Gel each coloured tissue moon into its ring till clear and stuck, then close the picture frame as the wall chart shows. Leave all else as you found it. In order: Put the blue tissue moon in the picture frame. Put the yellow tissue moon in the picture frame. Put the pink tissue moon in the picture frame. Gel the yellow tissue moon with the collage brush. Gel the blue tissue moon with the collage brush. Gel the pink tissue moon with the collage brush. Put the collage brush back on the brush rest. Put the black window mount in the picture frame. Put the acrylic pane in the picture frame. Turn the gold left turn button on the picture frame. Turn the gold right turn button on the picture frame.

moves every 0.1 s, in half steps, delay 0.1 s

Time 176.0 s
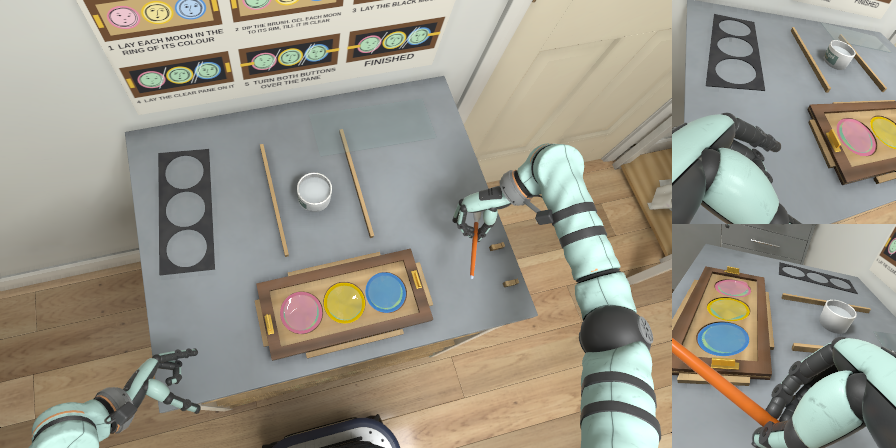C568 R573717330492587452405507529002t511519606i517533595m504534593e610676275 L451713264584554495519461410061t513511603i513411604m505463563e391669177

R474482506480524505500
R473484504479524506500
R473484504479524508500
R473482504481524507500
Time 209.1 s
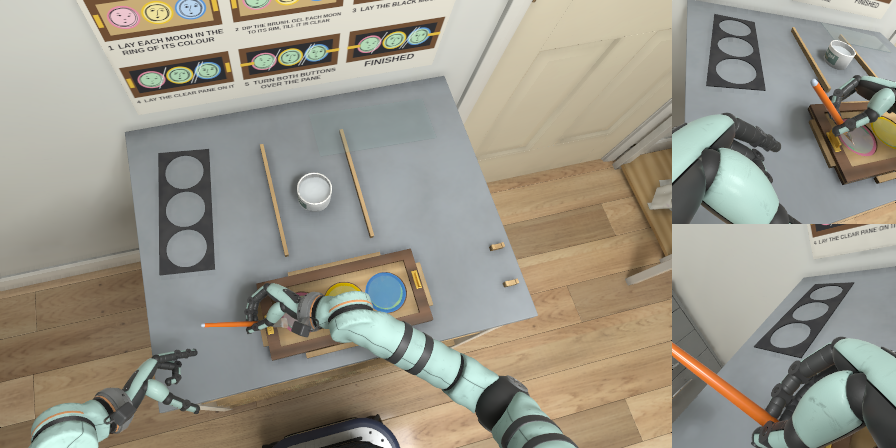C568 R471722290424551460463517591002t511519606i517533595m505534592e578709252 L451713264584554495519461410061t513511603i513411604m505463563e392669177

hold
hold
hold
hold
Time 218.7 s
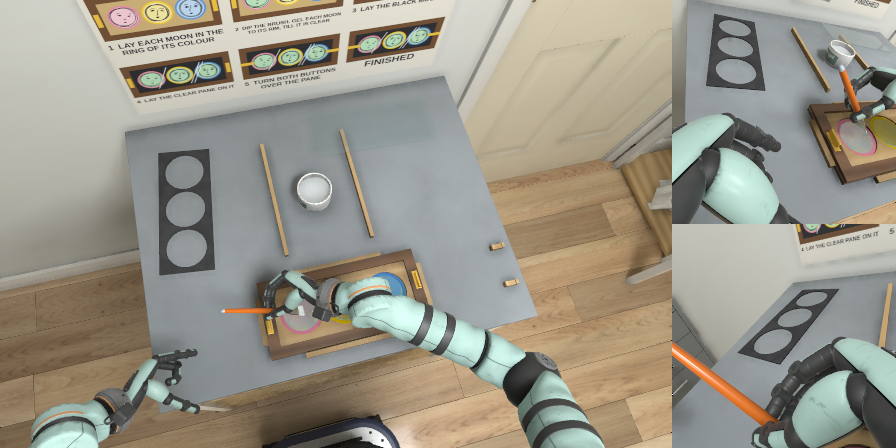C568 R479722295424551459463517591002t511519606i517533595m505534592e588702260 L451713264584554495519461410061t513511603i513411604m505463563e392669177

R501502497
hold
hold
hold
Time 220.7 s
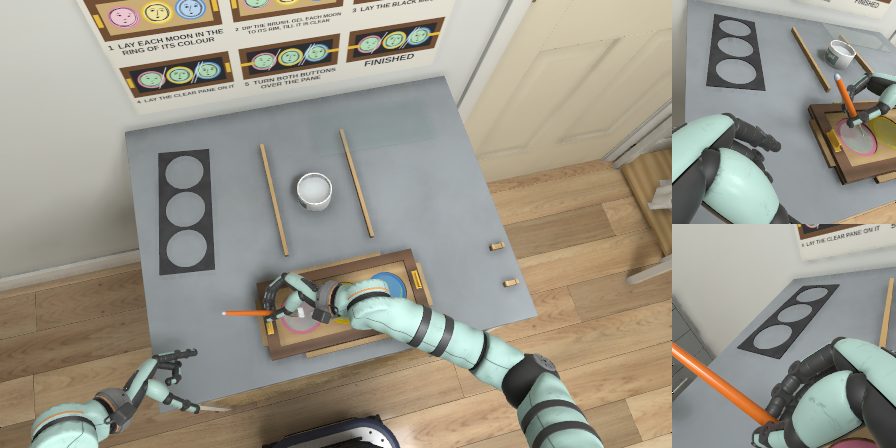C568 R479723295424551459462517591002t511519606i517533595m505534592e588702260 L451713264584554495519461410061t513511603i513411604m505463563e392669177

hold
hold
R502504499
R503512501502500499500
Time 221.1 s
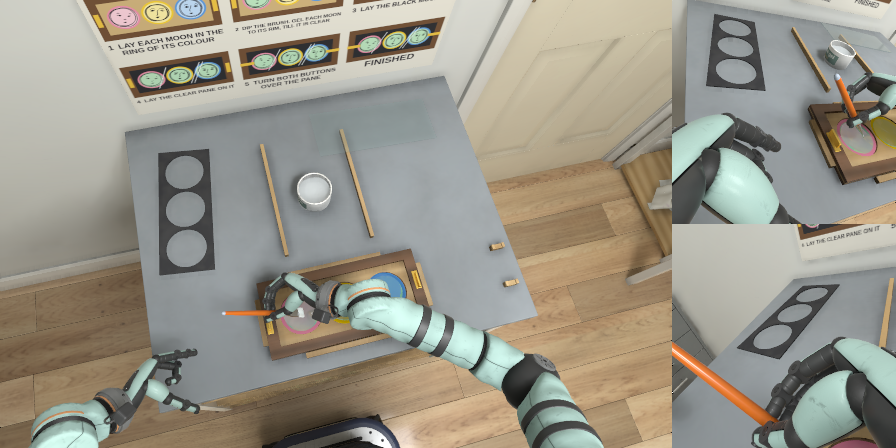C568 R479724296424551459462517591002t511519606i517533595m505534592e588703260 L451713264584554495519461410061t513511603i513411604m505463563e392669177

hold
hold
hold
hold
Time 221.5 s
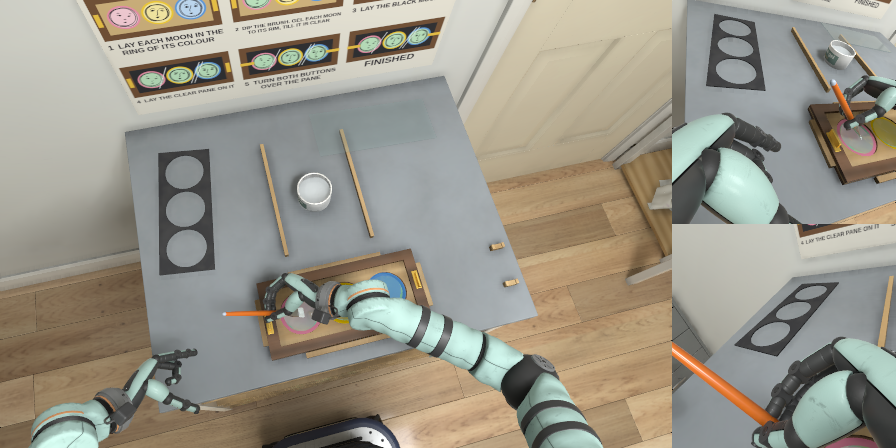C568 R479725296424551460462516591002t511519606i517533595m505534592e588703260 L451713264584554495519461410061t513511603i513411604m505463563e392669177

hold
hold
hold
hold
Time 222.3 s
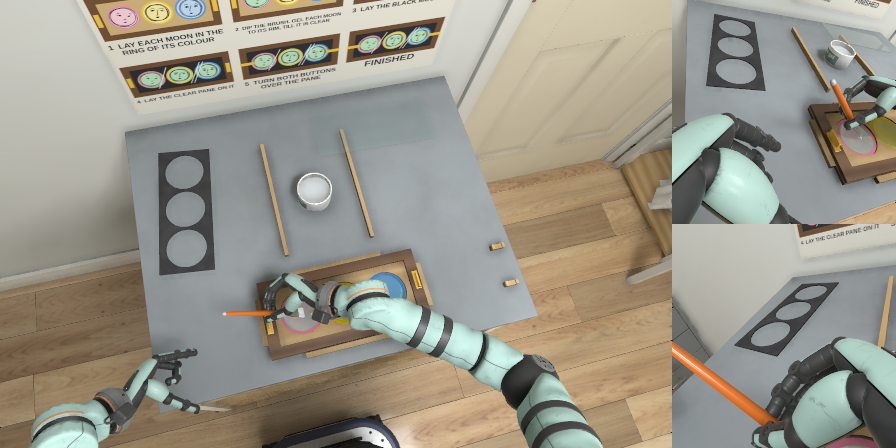C568 R479725296424551460462516591002t511519606i517533595m505534592e588703260 L451713264584554495519461410061t513511603i513411604m505463563e392669177

hold
hold
hold
hold
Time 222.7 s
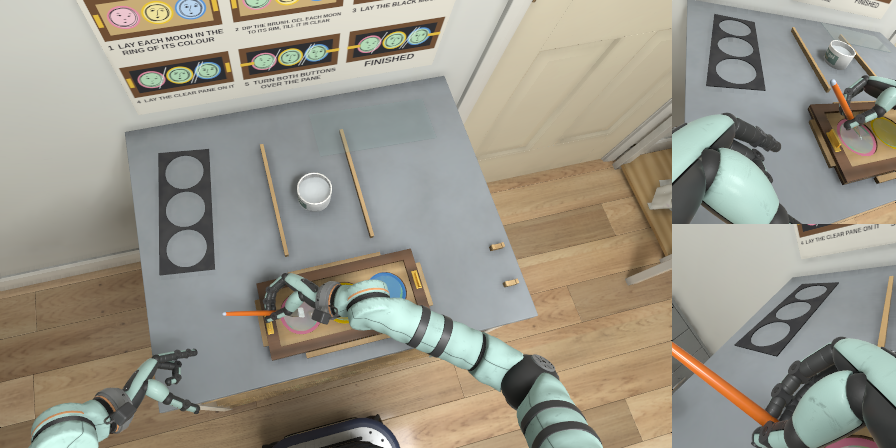C568 R479725296424551460462516591002t511519606i517533595m505534592e588703260 L451713264584554495519461410061t513511603i513411604m505463563e392669177

hold
R501500497
R501502497
hold
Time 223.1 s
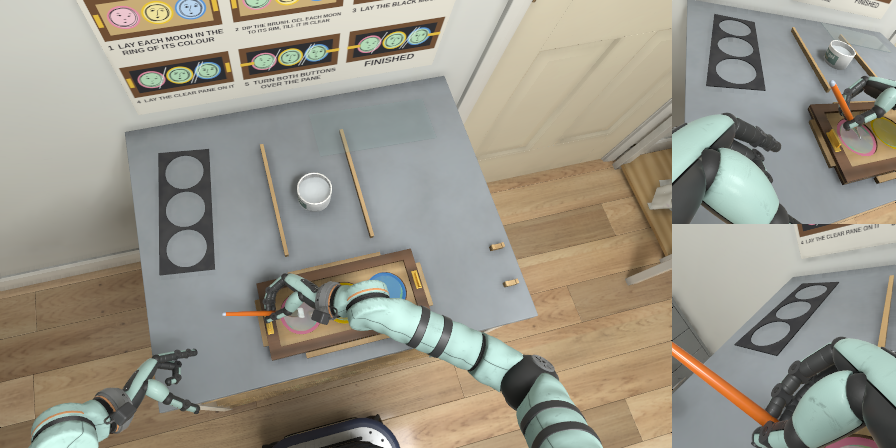C568 R479726296424551460462516591002t511519606i517533595m505534592e588703260 L451713264584554495519461410061t513511603i513411604m505463563e392669177

hold
hold
hold
hold
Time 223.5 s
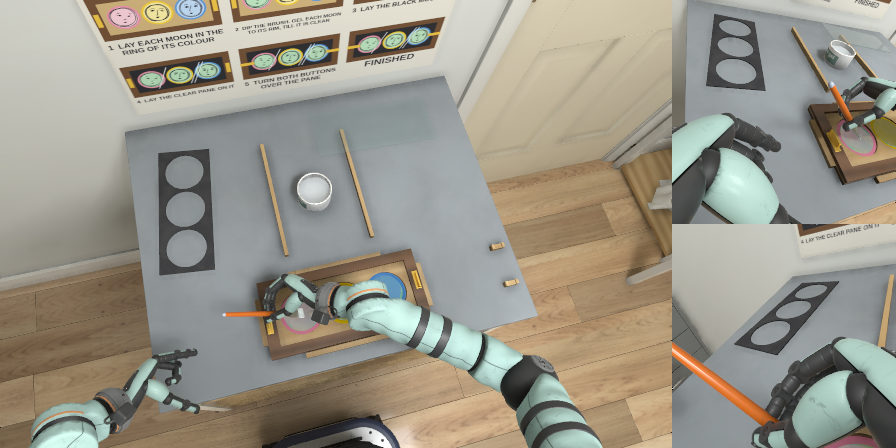C568 R479726296424551460462516591002t511519606i517533595m505534592e588703260 L451713264584554495519461410061t513511603i513411604m505463563e392669177

hold
hold
hold
hold
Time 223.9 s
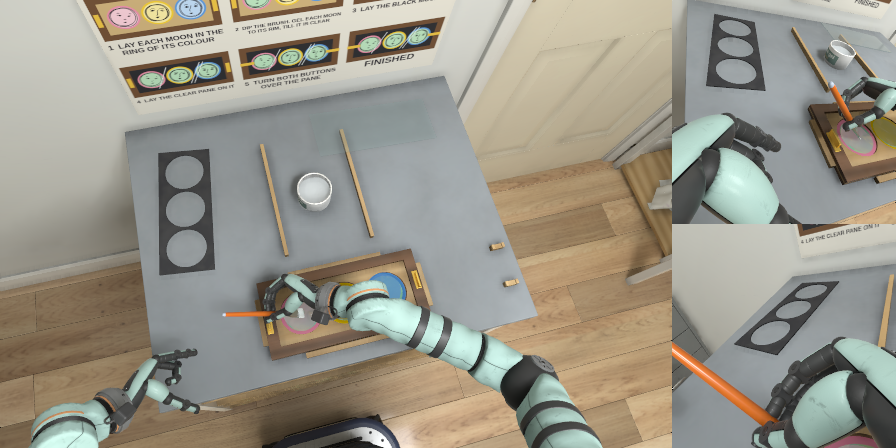C568 R479726296424551460462516591002t511519606i517533595m505534592e588703260 L451713264584554495519461410061t513511603i513411604m505463563e392669177

hold
hold
hold
hold
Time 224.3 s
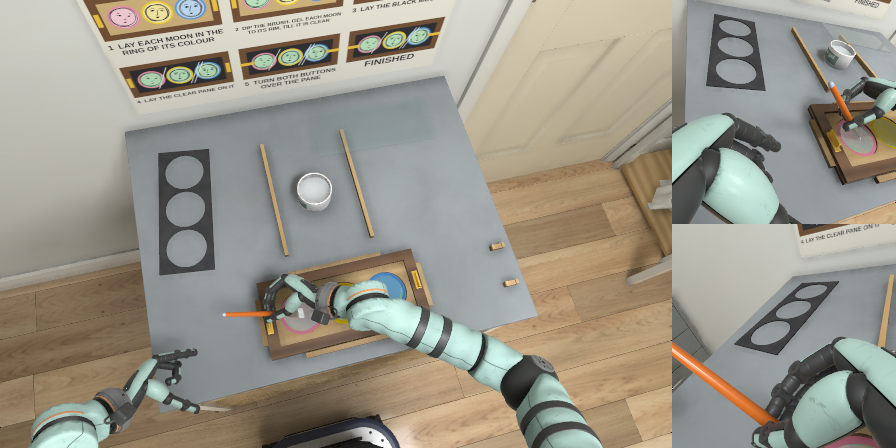C568 R479726296424551460462516591002t511519606i517533595m505534592e588703260 L451713264584554495519461410061t513511603i513411604m505463563e392669177

hold
hold
hold
hold
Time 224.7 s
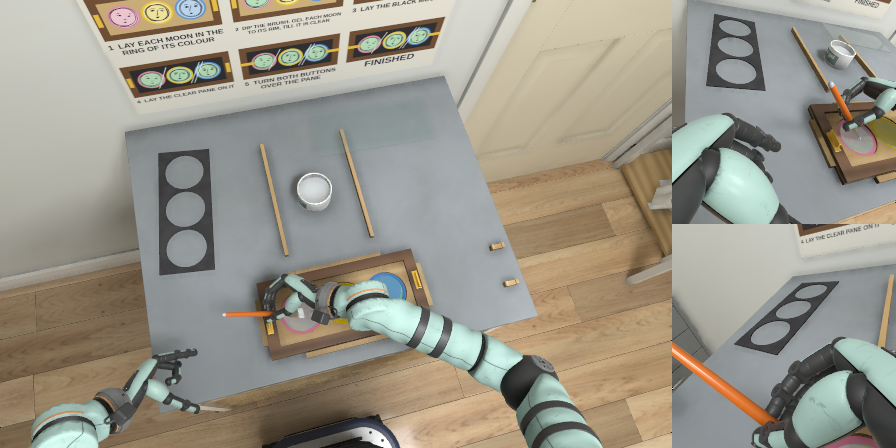C568 R479726296424551460462516591002t511519606i517533595m505534592e588703260 L451713264584554495519461410061t513511603i513411604m505463563e392669177

hold
hold
R504498498
R504500498499500503500
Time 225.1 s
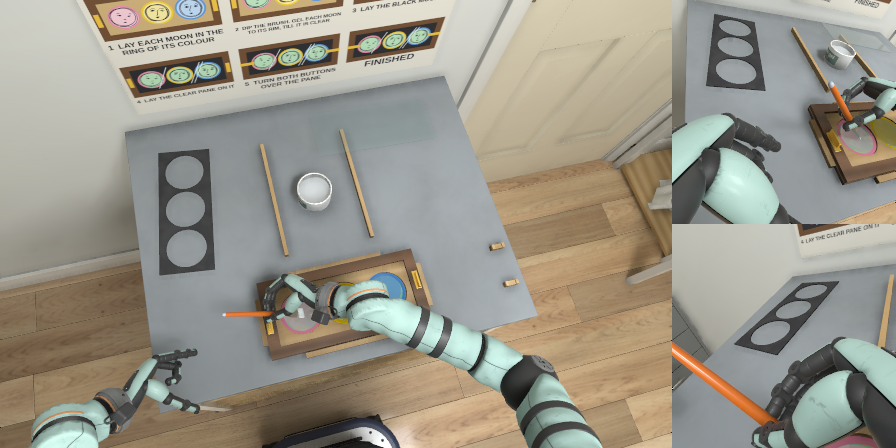C568 R479726296424551460462516591002t511519606i517533595m505534592e588703260 L451713264584554495519461410061t513511603i513411604m505463563e392669177

hold
R501498497500500500500
hold
hold
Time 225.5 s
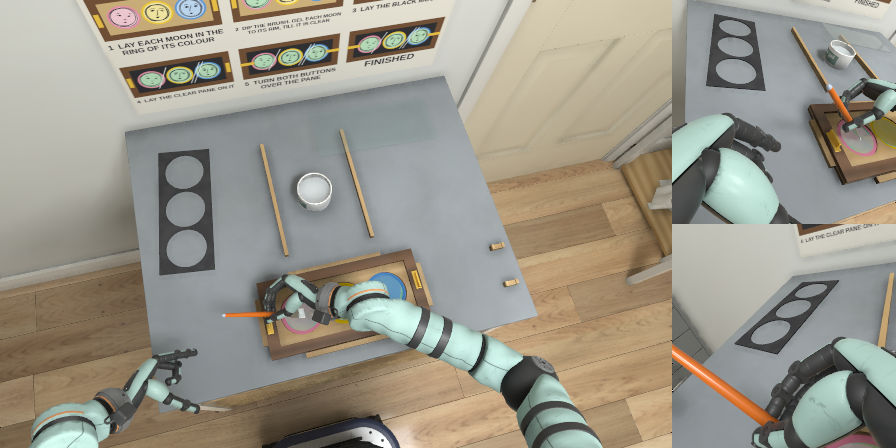C568 R479726295424551459462517591002t511519606i517533595m505534592e588703259 L451713264584554495519461410061t513511603i513411604m505463563e392669177

hold
hold
hold
hold
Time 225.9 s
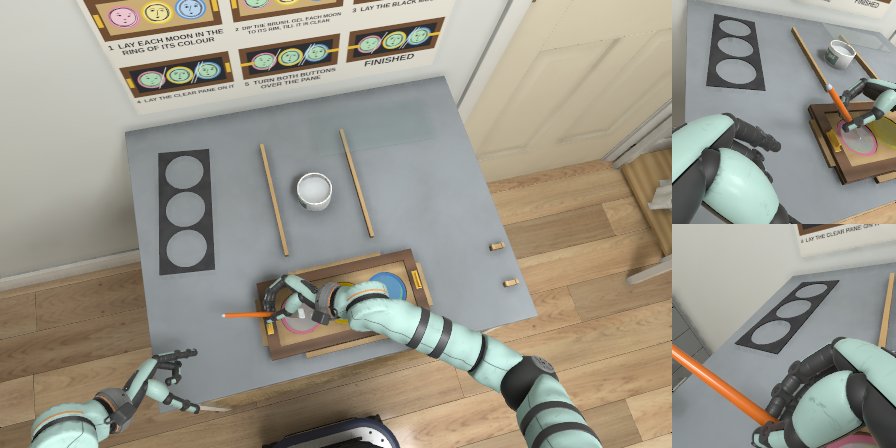C568 R479726295424551459462517591002t511519606i517533595m505534592e588703259 L451713264584554495519461410061t513511603i513411604m505463563e392669177

hold
hold
hold
hold
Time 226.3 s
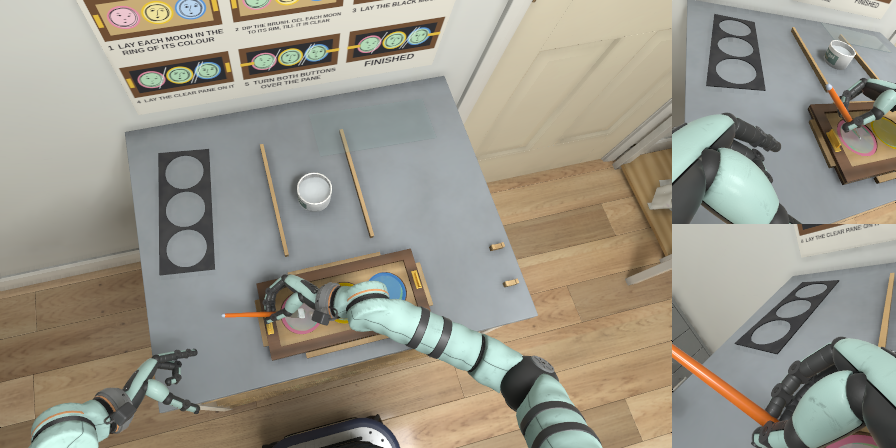C568 R479726295424551459462517591002t511519606i517533595m505534592e588703259 L451713264584554495519461410061t513511603i513411604m505463563e392669177

hold
hold
hold
hold
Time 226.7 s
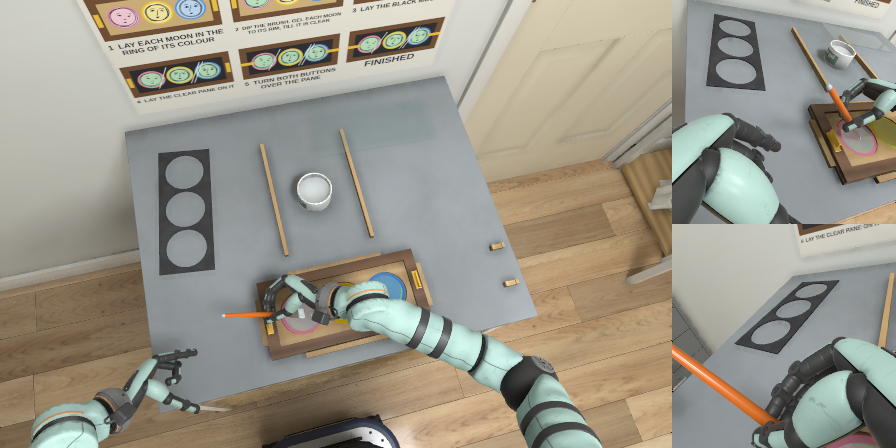C568 R479726295424551459462517591002t511519606i517533595m505534592e588703259 L451713264584554495519461410061t513511603i513411604m505463563e392669177

hold
hold
R513486500
R524478504
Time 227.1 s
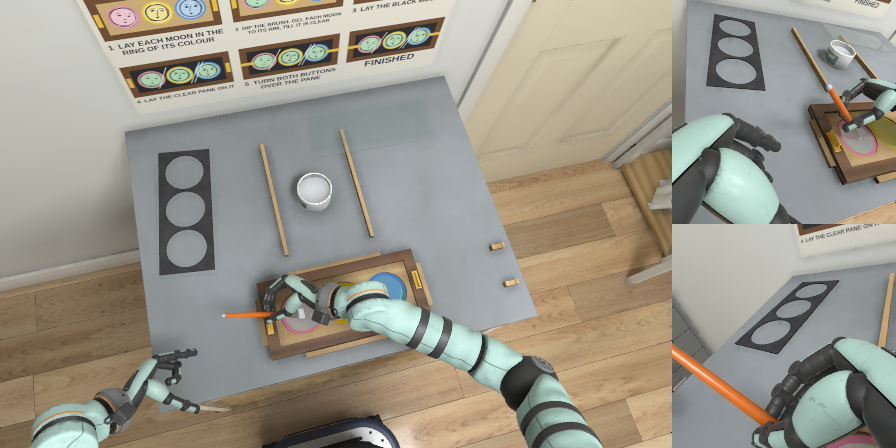C568 R480725296424551459462517591002t511519606i517533595m505534592e589703260 L451714264584554495519461410061t513511603i513411604m505463563e392669177

R527490505
R524504504
R521506503
R515504504
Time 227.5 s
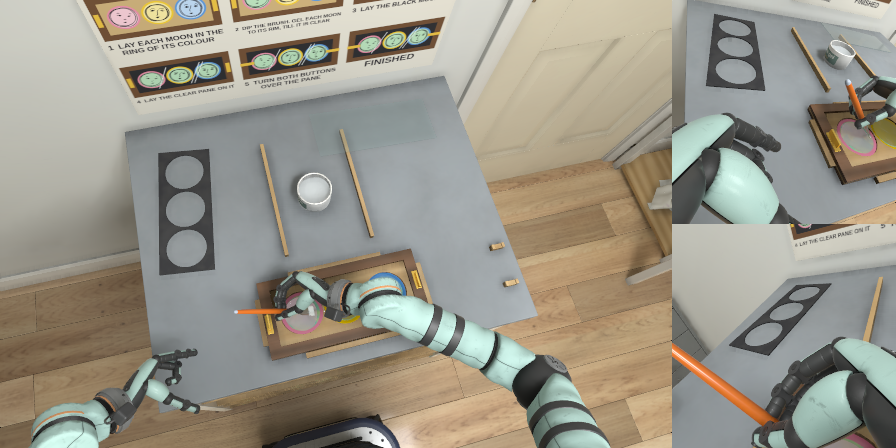C568 R484725297424551459462517591002t511519606i517533595m505534592e592702260 L451713264584554495519461410061t513511603i513411604m505463563e392669177

R503500510
R491498518
R482498518
R478498513
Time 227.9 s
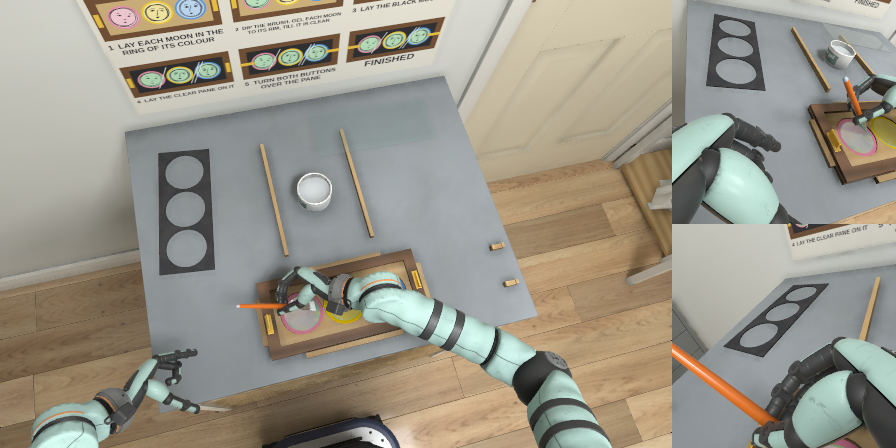C568 R483725300424551459462517591002t511519606i517533595m505534592e591700262 L451713264584554495519461410061t513511603i513411604m505463563e392669177

R477498507
R475496504
R474496497
R474496493
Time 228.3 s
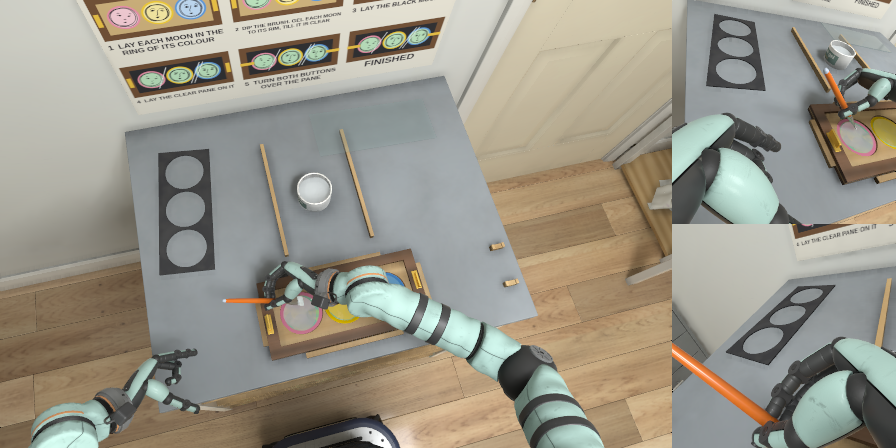C568 R477726301424551459462517591002t511519606i517533595m505534592e585700263 L451713264584554495519461410061t513511603i513411604m505463563e392669177

R476496487
R480496483
R483496479
R486496476
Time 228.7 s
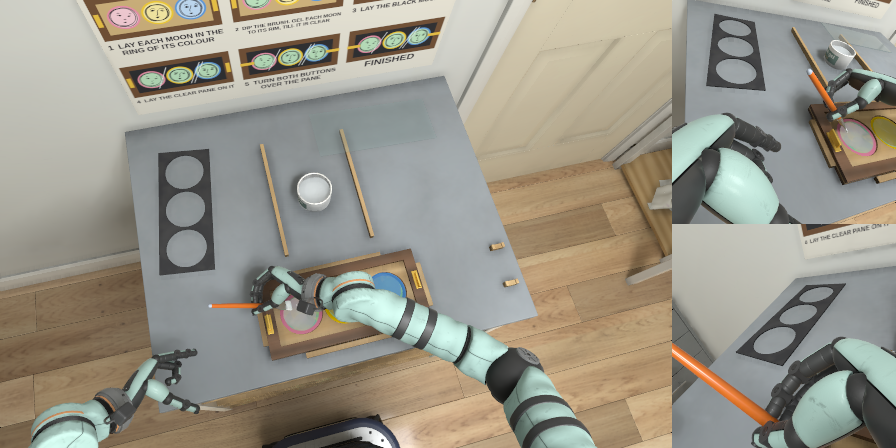C568 R471725298424551459462517591002t511519606i517533595m505534592e581702262 L451713264584554495519461410061t513511603i513411604m505463563e392669177

R491496473
R496492473
R498482483
R501474493
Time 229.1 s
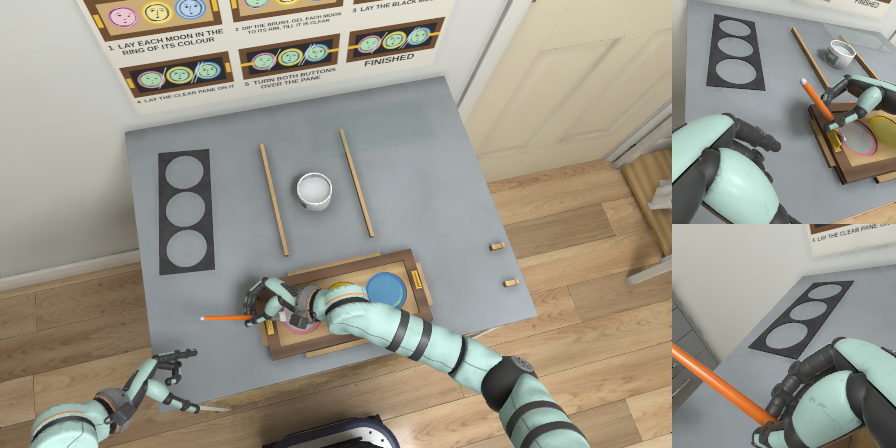C568 R470724293424551459462517591002t511519606i517533595m505534592e580704259 L451713264584554495519461410061t513511603i513411604m505463563e392669177

R504480498
hold
hold
hold
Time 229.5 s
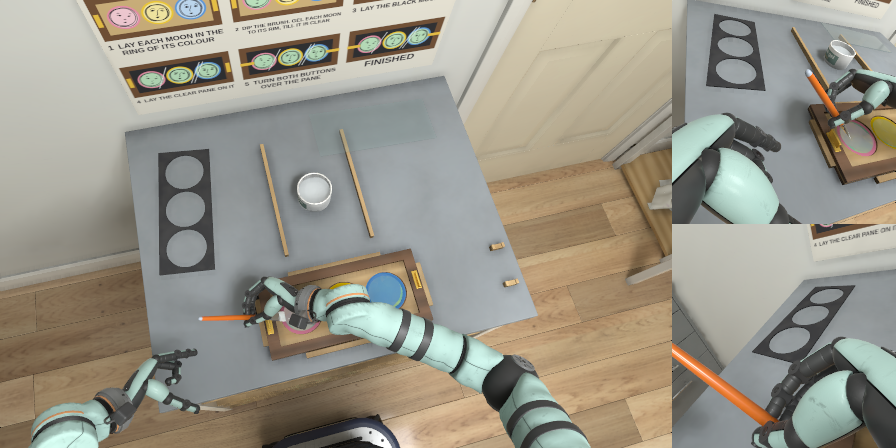C568 R470722293424551459462517591002t511519606i517533595m505534592e580703260 L451713264584554495519461410061t513511603i513411604m505463563e392669177

hold
hold
hold
hold
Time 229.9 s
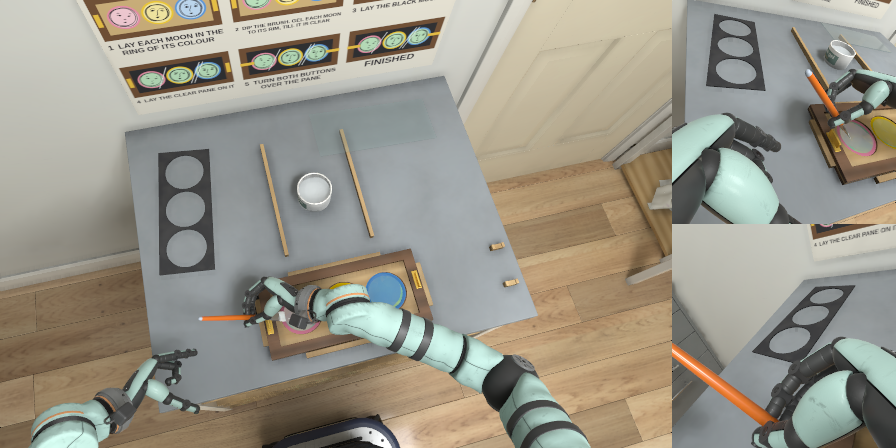C568 R470722293424551459462517591002t511519606i517533595m505534592e580703260 L451713264584554495519461410061t513511603i513411604m505463563e392669177

hold
hold
hold
hold
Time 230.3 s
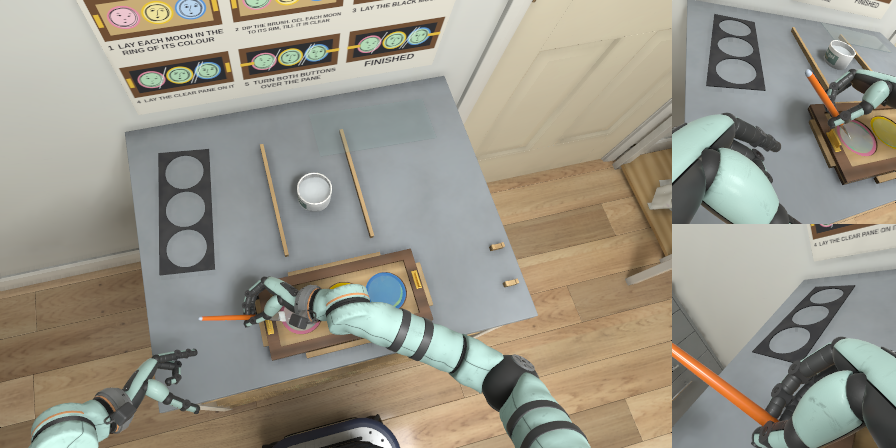C568 R470722293424551459462517591002t511519606i517533595m505534592e580703260 L451713264584554495519461410061t513511603i513411604m505463563e392669177

hold
hold
hold
hold
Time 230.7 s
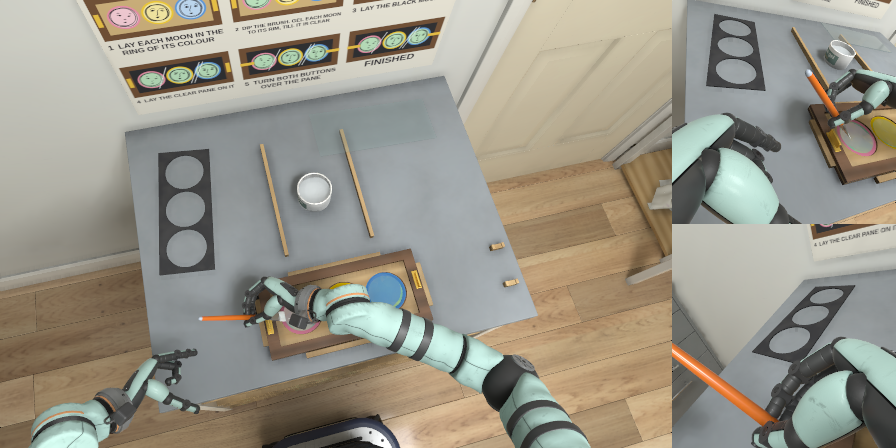C568 R470722293424551459462517591002t511519606i517533595m505534592e580703260 L451713264584554495519461410061t513511603i513411604m505463563e392669177

hold
hold
hold
hold
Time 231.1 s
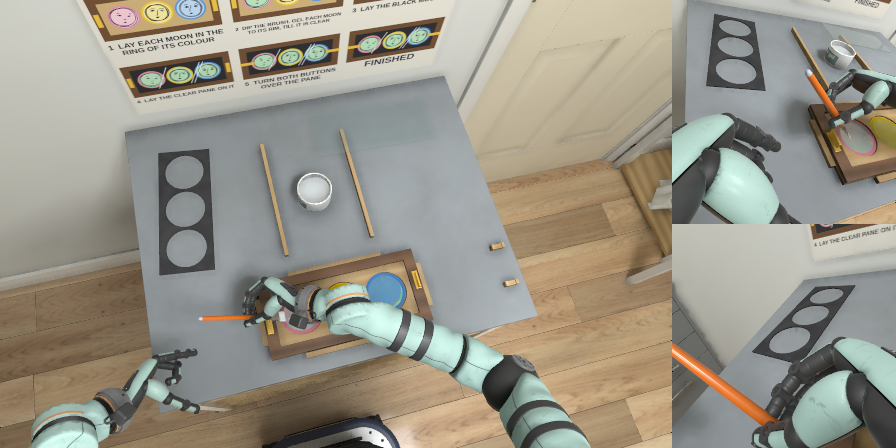C568 R470722293424551459462517591002t511519606i517533595m505534592e580703260 L451713264584554495519461410061t513511603i513411604m505463563e392669177

hold
hold
hold
hold
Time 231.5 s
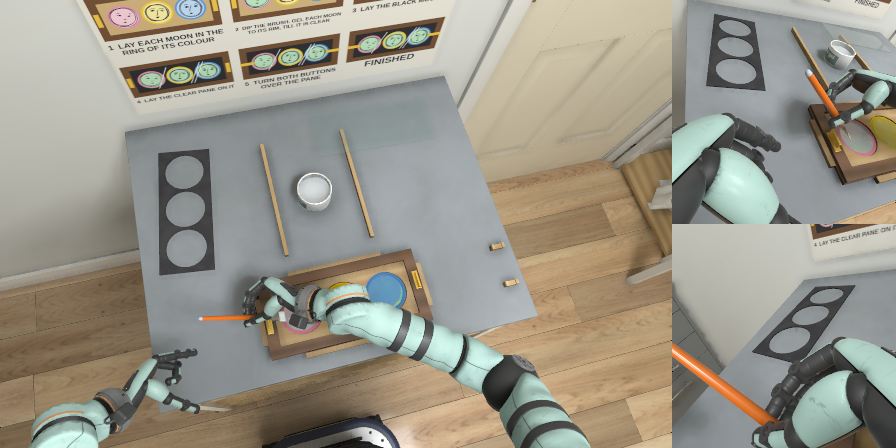C568 R470722293424551459462517591002t511519606i517533595m505534592e580703260 L451713264584554495519461410061t513511603i513411604m505463563e392669177

hold
hold
hold
hold
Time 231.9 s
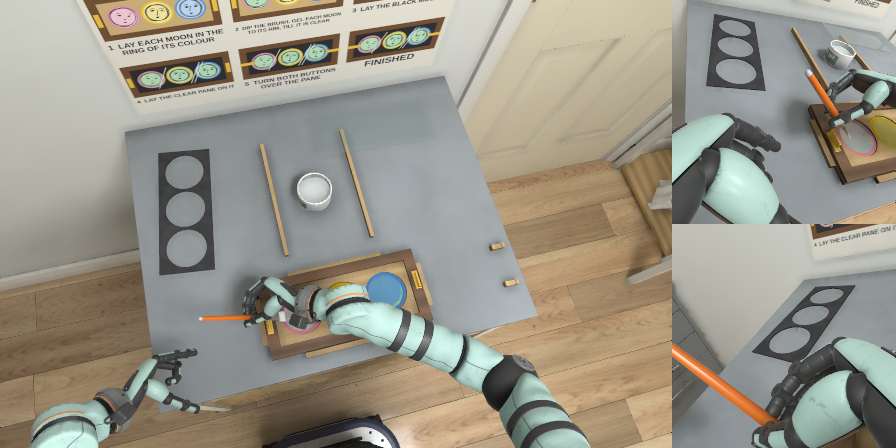C568 R470722293424551459462517591002t511519606i517533595m505534592e580703260 L451713264584554495519461410061t513511603i513411604m505463563e392669177

hold
hold
hold
R524500504
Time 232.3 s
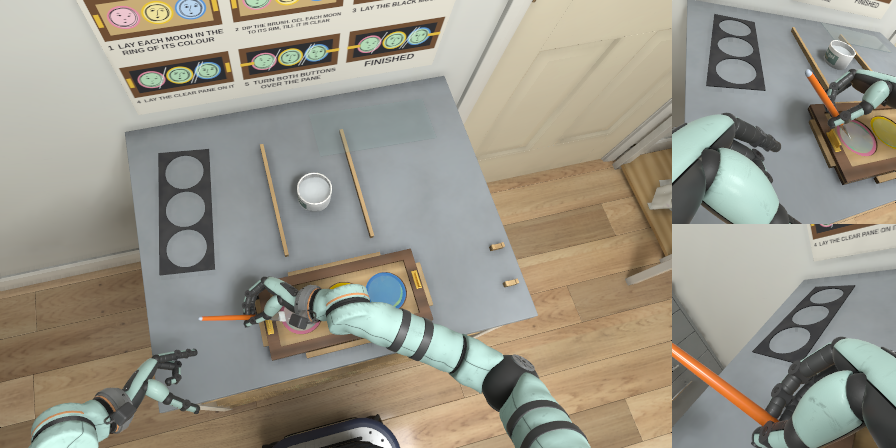C568 R470722293424551459462517591002t511519606i517533595m505534592e580703260 L451713264584554495519461410061t513511603i513411604m505463563e392669177

R547502510
R555504511
R552508510500500500500
R541510506
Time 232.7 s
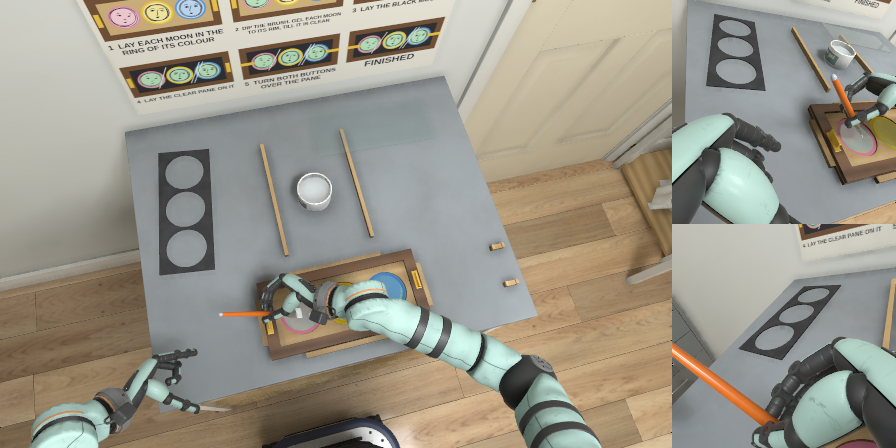C568 R480723296424551460463517591002t511519606i517533595m505534592e589703260 L451713264584554495519461410061t513511603i513411604m505463563e392669177

R529512504
R520508504
R516504505
R503500510
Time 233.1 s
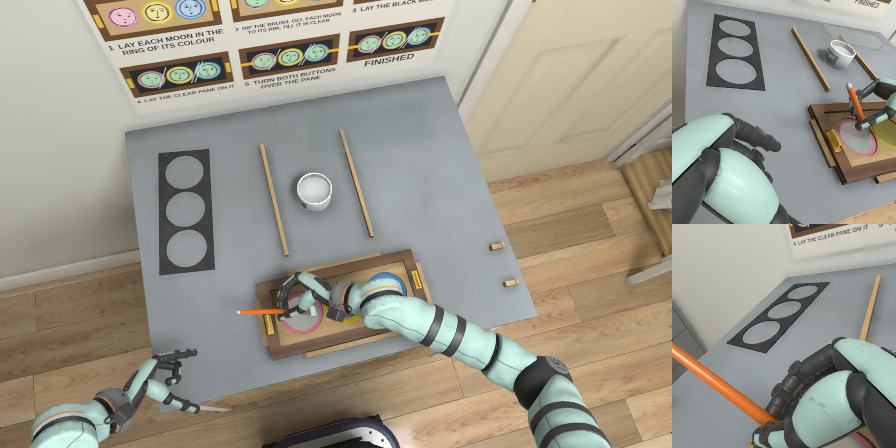C568 R485726297424551460463517591002t511519606i517533595m505534592e593702259 L451713264584554495519461410061t513511603i513411604m505463563e392669177

R490498516
R484498517
R478498515
R476496510
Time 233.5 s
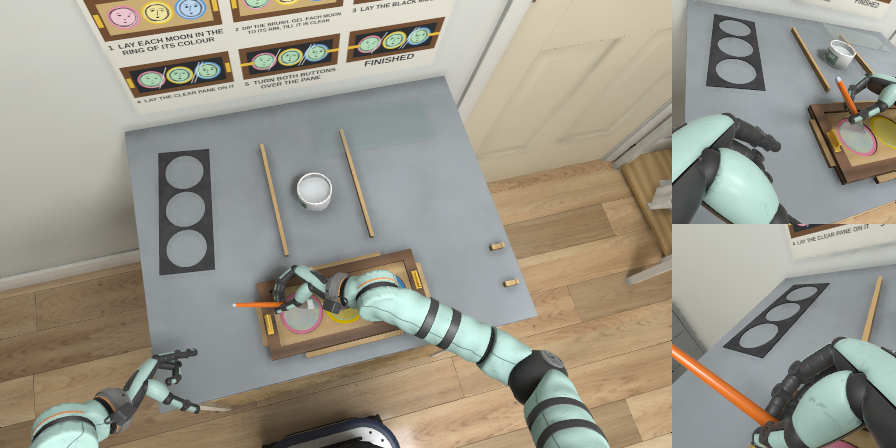C568 R481726301424551459462517591002t511519606i517533595m505534592e589701262 L451713264584554495519461410061t513511603i513411604m505463563e392669177

R475496504
R474496497
R474496493
R476496487
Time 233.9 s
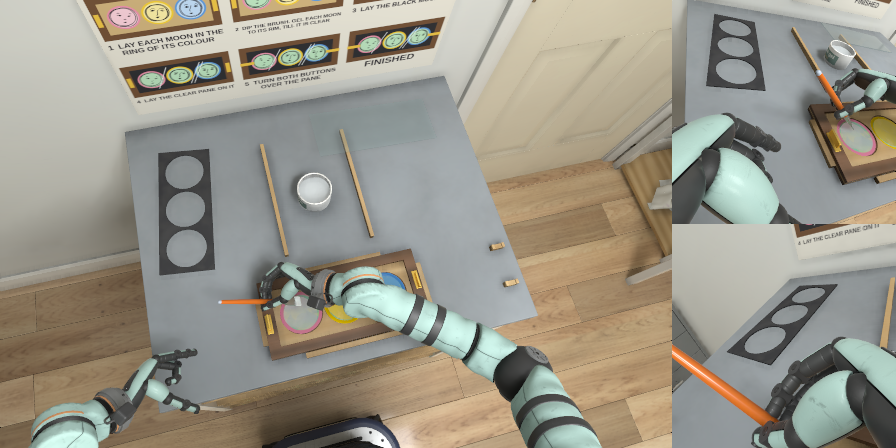C568 R476726301424551459462517591002t511519606i517533595m505534592e585700263 L451713264584554495519461410061t513511603i513411604m505463563e392669177

R478498482
R482498478
R488496475
R491494473
